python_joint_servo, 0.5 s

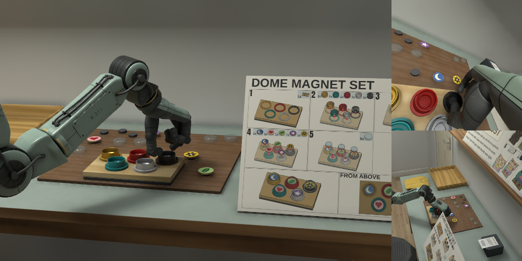R joints 34 7 112 4 -83 -6, 535 -262 52, 0 0 -100, 89 -45 0, 16, tips 22 32 129, 23 80 131, 8 53 83, -13 50 74. Torso joints 632. Base. Camera -882 -771 622, 90 28 -32, 28 -96 -3
arm.servo_j([0.586, 0.126, 1.957, 0.071, -1.443, -0.099])
arm.gripper.move(0.016)
arm.move_thumb(0.022, 0.032, 0.129)
arm.move_index(0.023, 0.080, 0.131)
arm.move_middle(0.008, 0.053, 0.083)
arm.move_ring(-0.013, 0.050, 0.074)
torso.move(0.632)
base.move(0.000, 0.000, 0.000)

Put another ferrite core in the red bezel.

arm.servo_j([0.437, 0.142, 1.966, -0.084, -1.469, 0.125])
arm.gripper.move(0.017)
arm.move_thumb(0.022, 0.031, 0.129)
arm.move_index(0.023, 0.082, 0.131)
arm.move_middle(0.008, 0.052, 0.089)
arm.move_ring(-0.013, 0.049, 0.079)
